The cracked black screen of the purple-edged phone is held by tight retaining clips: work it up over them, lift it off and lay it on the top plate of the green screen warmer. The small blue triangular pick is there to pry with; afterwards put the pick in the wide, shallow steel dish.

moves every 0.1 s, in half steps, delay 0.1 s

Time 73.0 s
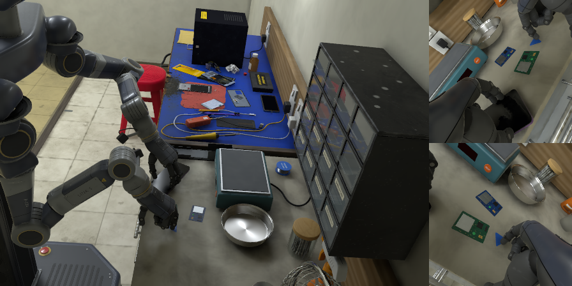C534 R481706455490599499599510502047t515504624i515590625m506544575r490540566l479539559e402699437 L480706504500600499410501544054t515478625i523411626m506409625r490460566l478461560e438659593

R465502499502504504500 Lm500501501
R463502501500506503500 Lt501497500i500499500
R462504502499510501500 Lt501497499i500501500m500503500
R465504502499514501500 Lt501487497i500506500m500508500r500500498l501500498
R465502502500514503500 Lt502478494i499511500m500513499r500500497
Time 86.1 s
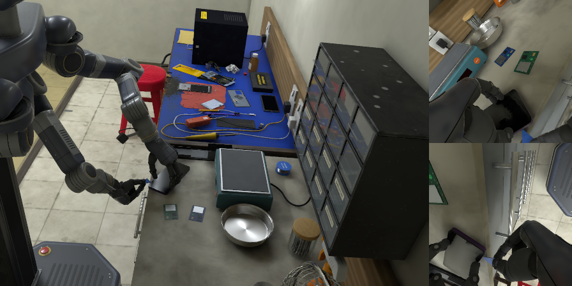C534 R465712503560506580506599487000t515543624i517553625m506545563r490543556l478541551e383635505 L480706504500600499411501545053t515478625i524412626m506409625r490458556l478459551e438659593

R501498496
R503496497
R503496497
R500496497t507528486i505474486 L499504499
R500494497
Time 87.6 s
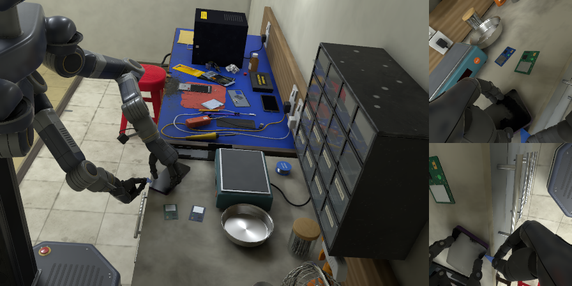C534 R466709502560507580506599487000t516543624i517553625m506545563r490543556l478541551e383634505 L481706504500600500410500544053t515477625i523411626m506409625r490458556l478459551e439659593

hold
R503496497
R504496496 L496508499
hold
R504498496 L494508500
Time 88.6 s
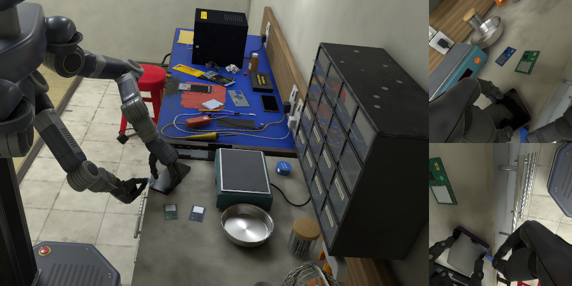C534 R467709502560507580506599487000t516543624i517553625m506545563r490543556l478541551e384634506 L481706504501600500410501544053t515476624i523409626m506407625r490458556l478459551e438659593

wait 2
R506496494
R507496496 L492508500
R508498494
R508498494
hold
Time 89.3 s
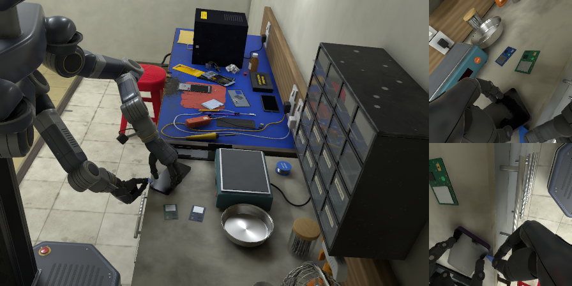C534 R467709502560507580506599487000t516543624i517553625m506545563r490543556l478541551e385635506 L481706504501600500410501544053t515475624i523408626m506406625r490458556l478459551e438659593

hold
hold
R506500494
R506504494
R506506494
R506506494
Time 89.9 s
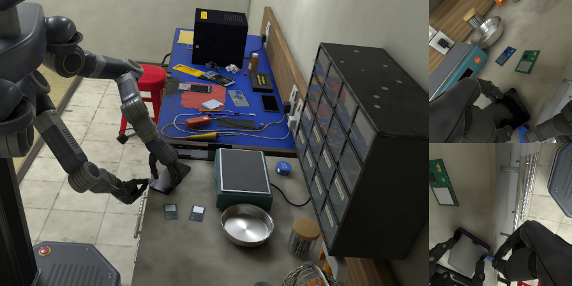C534 R467710501560506580506599487000t516543624i517552625m506545563r490543556l478541551e385636506 L481706504501600500410501544053t515475624i523408626m506406625r490458556l478459551e438659593

R504506496
R504508496
R504510496
R504510496
R504510496t508529485
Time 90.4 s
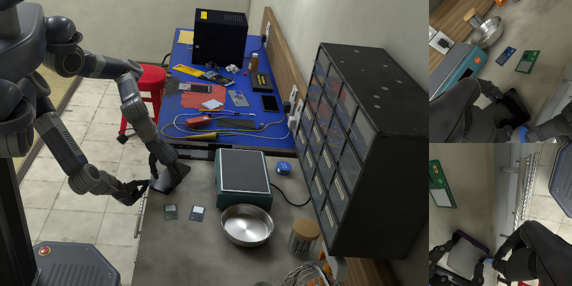C534 R468711501560506580507599488000t515542624i517552624m506545563r490543556l478541551e385637505 L481706504501600500410501544053t514475624i523408626m506406625r490458556l478459551e438659593

R504510496
R504510496
R504510496
hold
R504508496
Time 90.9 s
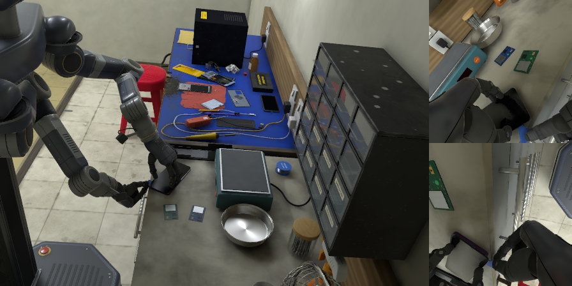C534 R468713501560505580507599488000t514541624i517551624m506545563r490543556l478541551e385638505 L480706504500600500410500544052t514475624i524409626m506406625r490458556l478459551e438659593

Rt510530484i505477487
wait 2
R500506497
R496504499
Le479530493
Le459562483
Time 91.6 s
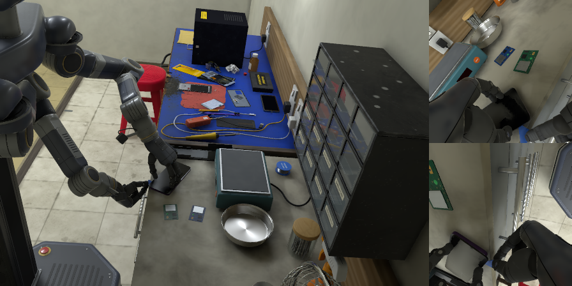C534 R467713501560506580507599488000t515542624i517551624m506545563r490543556l478541551e385638505 L480706504500600500410500544053t514475624i524409626m506406625r490458556l478459551e437661592

Le448576473
Le448576464
Le448572459
Le449566452
Le449562446
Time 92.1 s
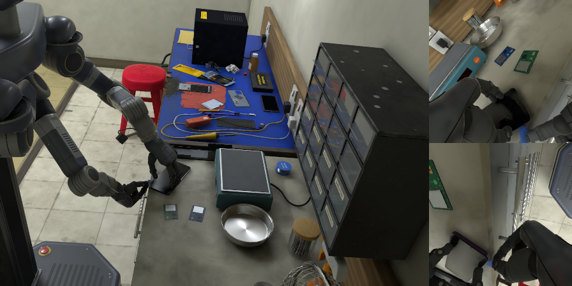C534 R467713501560506580507599488000t515542624i517551624m506545563r490543556l478541551e385638505 L480706504500600500410500544053t514475624i524409626m506406625r490458556l478459551e423680582

Le451558442
Le452552437
Le452546432
Le455540429
Le459536427
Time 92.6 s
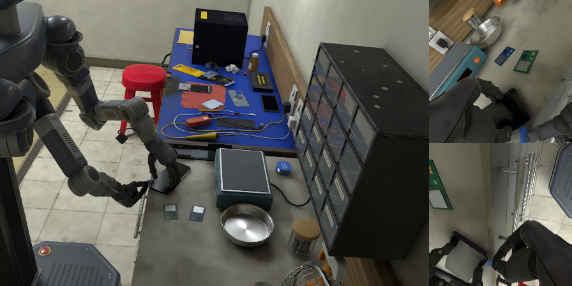C534 R467713501560506580507599488000t515542624i517551624m506545563r490543556l478541551e385638505 L480706504500600500410501544052t514475624i524409626m506406625r490458556l478459551e411694565

Le463528429
Le467520433
Le472514440
Le478510451
Le484508462
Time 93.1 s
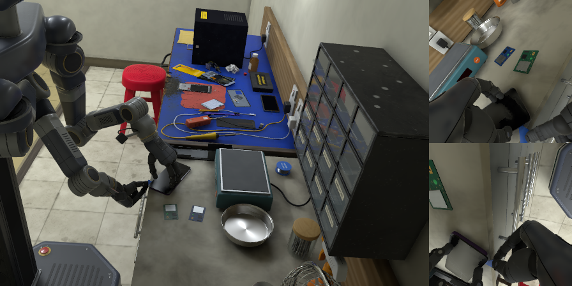C534 R467713501560506580507599488000t515542624i517551624m506545563r490543556l478541551e385638505 L480706504501600500410501544052t514475624i524409626m506406625r490458556l478459551e403699549

Rt510530485i505477488 Le488504469
hold
Le491502480
hold
R492500500499498501500 L497504500
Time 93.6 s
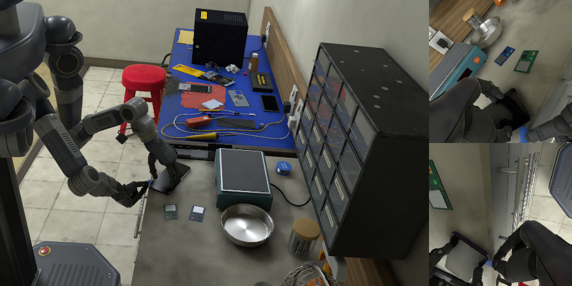C534 R467713501560506580507599488000t515542624i517552624m506545563r490543556l478541551e385638505 L480706504501600500410501544052t514475624i524409626m506406625r490458556l478459551e401699544

R483494500496498502500 L499500501e501500493
R480480483489494500500e500466506 L500490500
R482462464480488500500e514458508 L500478497501498501500
R492448445473482499500e516468507 L507462498500492500500
R501442429466478498500e520482505 L513446498500486500500
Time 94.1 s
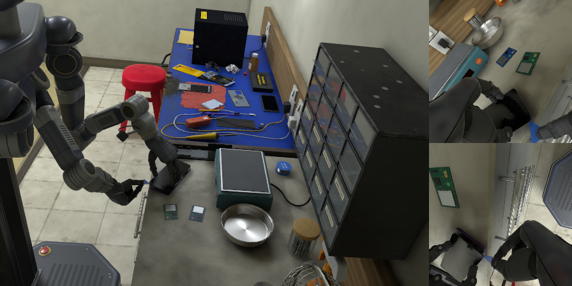C534 R464705495553518583508596474000t518543624i517552625m506545563r490543556l478541551e385630506 L481701504500600500409500542052t514476624i524410626m507407626r490458556l478459551e407699545

R514444422460474498500i505475486e530500506 L523436499500478500500
R527450423458474498500e541518503 L534432502500474500500
R538458423455472498500 L548436502501476499500
R545462424452470498500 L558444500500476497500
R549464428455472498500 L566458497499480499500
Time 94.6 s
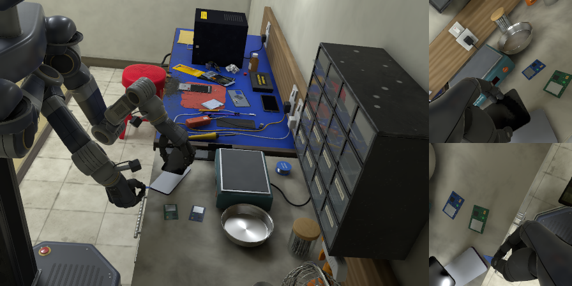C534 R471694474532552579520578441000t518543624i517552625m506545563r490543556l478541551e398635507 L492684505501600500402500521052t514476624i524410626m507407626r490458556l478459551e433691550

R555468434456474497500e566556489 L575472494500482500500
R568478446459476497500 L582486492501484499500
R581486459465478499500 L585496492500488497500
R594492468467480499500 L586500494500488497500
R600496474469482498500 L588500492500488497500
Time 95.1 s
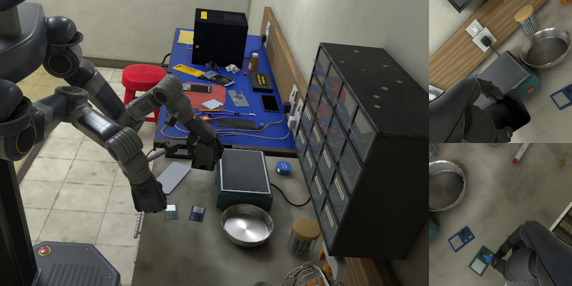C534 R491689459516578560536552423000t518543624i517552625m506545563r490543556l478541551e418646503 L515681503500600500400500507052t514476624i524410626m507407626r490458556l478459551e448681547

R601498475472482498500 L586500494500488497500e542462491
R598496475473482496500t506528485i505475486 L583502494500488497500
R600496477472482495500e563510469 L573506496500490497500
R600498477470484496500e562506467 L561512497500494497500
R593498481474486498500e559506465 L545516499
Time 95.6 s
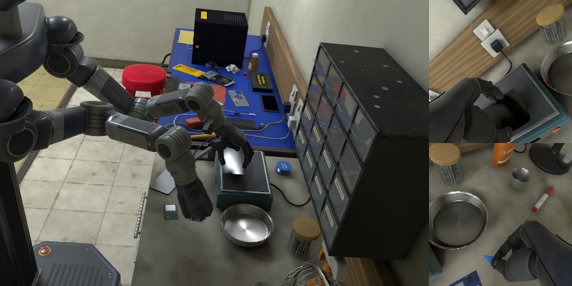C534 R519689451508592538551529419000t518543624i517552625m506545563r490543556l478541551e436650495 L537682501501600500400501497052t514476624i524410626m507407626r490458556l478459551e458672544

R586500485482488496500e554500466 L534520499
R573502490490494496500 L524516501
R559504496497498497500 L513510501
R540502499 L506504500
R523502499500500497500
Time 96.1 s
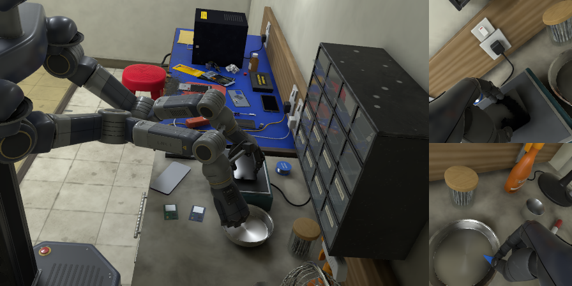C534 R537690448506595530556521420000t518543624i517552625m506545563r490543556l478541551e448649487 L543686501501600500400501497052t514476624i524410626m507407626r490458556l478459551e459670543

R510500501
hold
hold
hold
Rt505528485
L497500500
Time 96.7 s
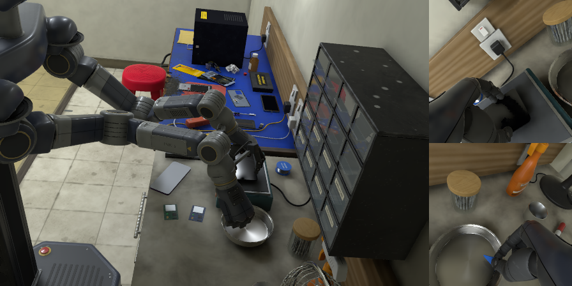C534 R539690448507595530556521420000t517543624i517552625m506545563r490543556l478541551e449649486 L543686501502600500400502497052t514476624i524410626m507407626r490458556l478459551e459670543

hold
L497502500
L499506499
L499506499
L497506500
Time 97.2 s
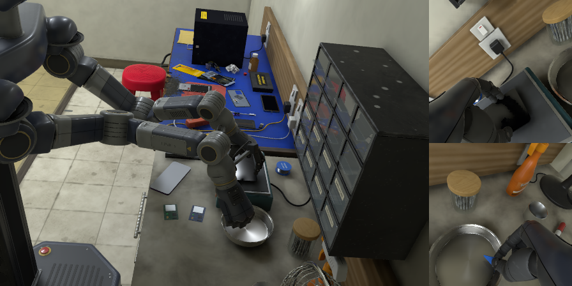C534 R539690448507595530556521420000t517543624i517552625m506545563r490543556l478541551e449649486 L543687501502600500400502497052t514476624i524410626m507407626r490458556l478459551e459671543

L497506500
L497504500
hold
L499500499
hold
hold
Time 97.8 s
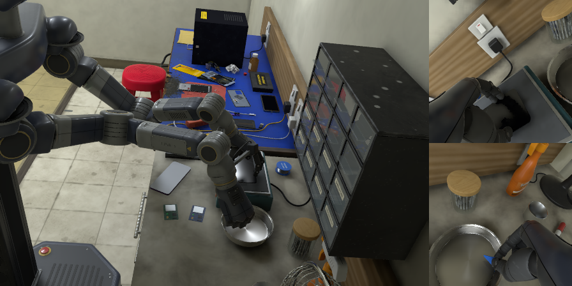C534 R539690448507595530556521420000t517543624i517552625m506545563r490543556l478541551e449649486 L543689501502600500400502497052t514476624i524410626m507407626r490458556l478459551e458671543

L497496500r500499499
Lt503483495i499511499m500514498r500500501l500500501
L497494500t502500499i500507500m500510499r500500504l501502503
L499490499t501513500i500504500m500506500r500502508l501502505
Rt505528486i506474486 L499484499t501515500i500502500r500501505l501502507
R500500500 L497478500t500514500m500502500
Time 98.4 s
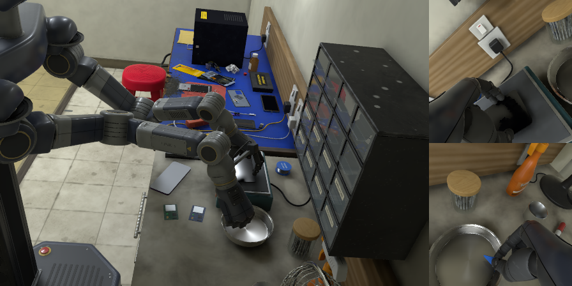C534 R539690448507595530556521420000t517543624i517552625m506545563r490543556l478541551e449649486 L543687501502600500400502497055t515484624i524415626m507413625r490459562l479461555e459671543

R503502506 L490466504t500507500r500500502
R507504513 L480456512t500501500
R515506522 L462450525r500500502
R520510528 L444448535r500500502
R522512529 L433446541
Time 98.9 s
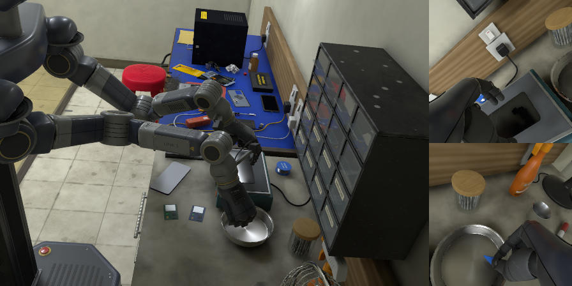C534 R542692452507595530556521420000t517543624i517552625m506545563r490543556l478541551e450649486 L537676505502600500400502497064t515493624i524414625m507414625r490459565l479461559e459670546

R518516525 L430446544r500501501
R512522517 L433448544
R506528508 L437452540e499494527
R502526504 L453464529
R500520503 L471478516
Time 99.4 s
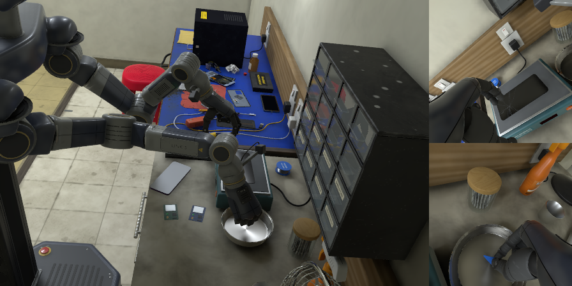C534 R546698457507595530556521420000t517543624i517552625m506545563r490543556l478541551e450651484 L520663517503600500400503497064t515493624i524414625m507414625r490460566l479461559e457671553

R499516501 L486488506
R499512499
R499506499
R499504499t504528486
hold
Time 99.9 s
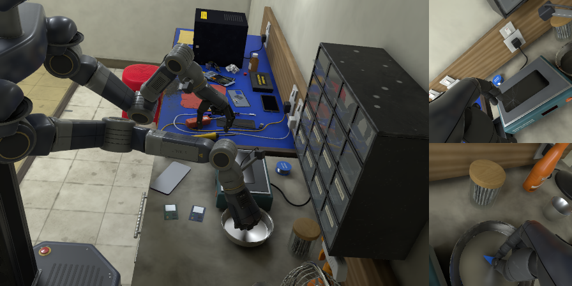C534 R546701457508595530556521420000t517543624i517552625m506545563r490543556l478541551e450653483 L518661518502600500400502497064t515493624i524414625m507414625r490460566l479461559e457671553

hold
R499500499 L499500499
hold
hold
hold
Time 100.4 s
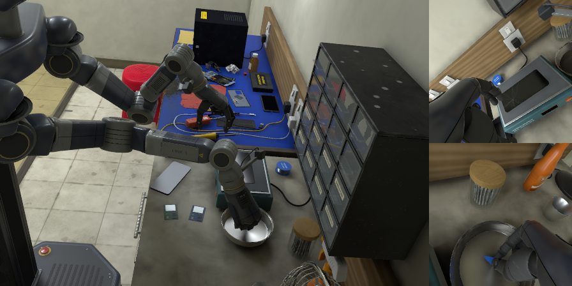C534 R546701457507595530556521420000t517543624i517552625m506545563r490543556l478541551e450653483 L518661518502600500400502497064t515493624i524414625m507414625r490460566l479461559e457671553

R499498499
hold
hold
Rt504527486i506475486
Rt504525486i506476486
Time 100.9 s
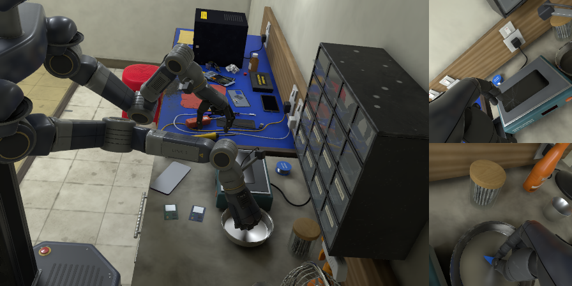C534 R546701457507595530556521420000t517543624i517552625m506545563r490543556l478541551e450653483 L518661518502600500400502497064t515493624i524414625m507414625r490460566l479461559e457671553

Rt501511494i502489495
Rt500497500i500503501
Rt500496500i500505501
Rt500495500i499506501
Rt500495500i499506500
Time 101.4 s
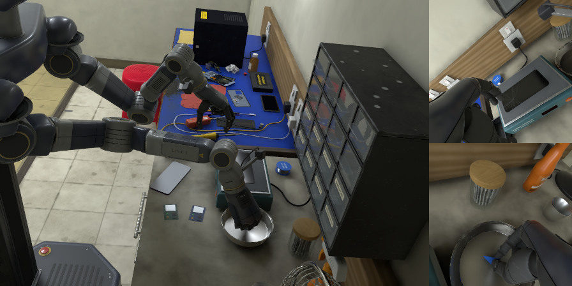C534 R546701457507595530556521420000t516540623i517556625m506545563r490543556l478541551e450653483 L518661518502600500400502497064t515493624i524414625m507414625r490460566l479461559e457671553

Rt500489500i499511500m500500502r500499502l500499501
Rt499486501i499514501m500500504r500498506l501498505
Ri499511501m500499505r500499504l501499504
Rm500499508r500497504l501499506
Ri500501500r500498504
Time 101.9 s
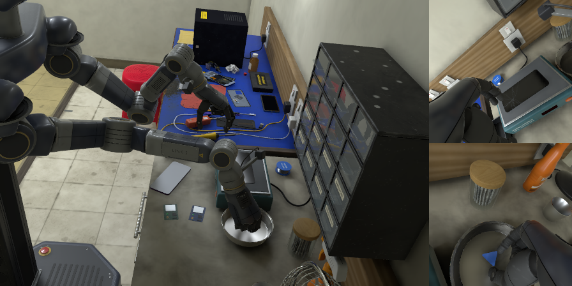C534 R546701457507595530556521420018t515525624i515571626m506544567r490541560l478540555e450653483 L518661518502600500400502497064t515493624i524414625m507414625r490460566l479461559e457671553

Ri500499500m500500505l500499504
Rl500500502
Rt500501500r500500502
Rm500500501
Rr500501501
Rr500501501
R497496500
R496490499
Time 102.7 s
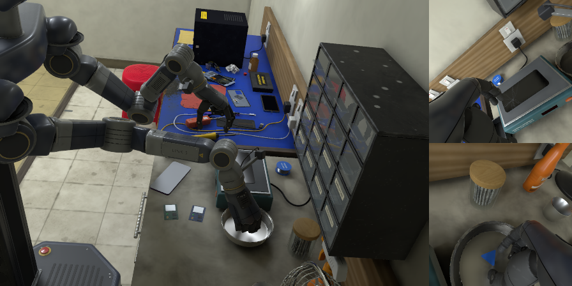C534 R546701457507595530556521420018t515524624i515571626m507544574r490540566l478539559e450653483 L518661518502600500400502497064t515493624i524414625m507414625r490460566l479461559e457671553

R496476499
R497460500
R497450500
R496448496499498501500
R487450490494494500500
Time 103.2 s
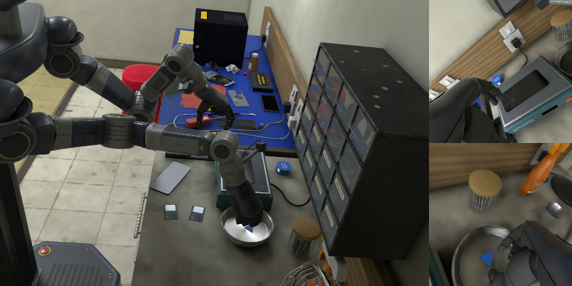C534 R546692457507595529556521420018t515524624i515571626m507544574r490540566l478539559e451648484 L518661518502600500400502497064t515493624i524414625m507414625r490460566l479461559e457671553

R478452482489488497500
R467454474483482498500e482494519
R458456466477478498500e476504519
R454458461476476496500e473514516
R452460460476474496500
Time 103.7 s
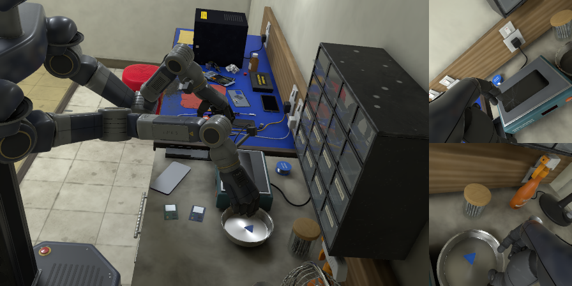C534 R538680450506599516568508427018t515524624i515571626m507544574r490540566l478539559e445649489 L518661518502600500400502497064t515493624i524414625m507414625r490460566l479461559e457671553

R454460461476474496500
R455462463476476496500
R465468470480482498500
R477480481487488499500
R487490490494494500500
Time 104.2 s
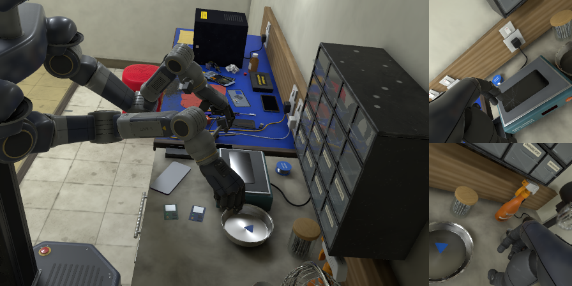C534 R527670440508600497582492443018t515524624i515571626m507544574r490540566l478539559e440653491 L518661518502600500400502497064t515493624i524414625m507414625r490460566l479461559e457671553

R493496496
R497498497
R499498499500500500500
hold
hold
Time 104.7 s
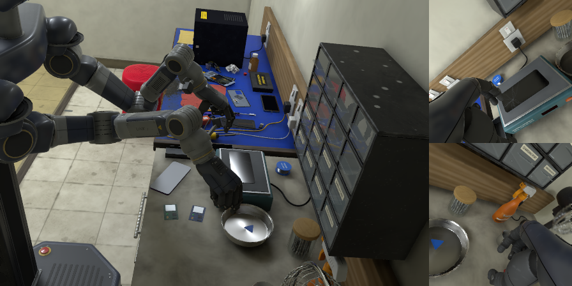C534 R526669440508600495583491444018t515524624i515571626m507544574r490540566l478539559e440653491 L518661518502600500400502497064t515493624i524414625m507414625r490460566l479461559e457671553

hold
hold
hold
hold
hold
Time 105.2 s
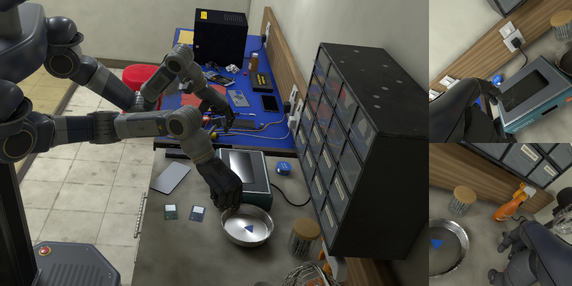C534 R526669440508600495583491444018t515524624i515571626m507544574r490540566l478539559e440653491 L518661518502600500400502497064t515493624i524414625m507414625r490460566l479461559e457671553

done
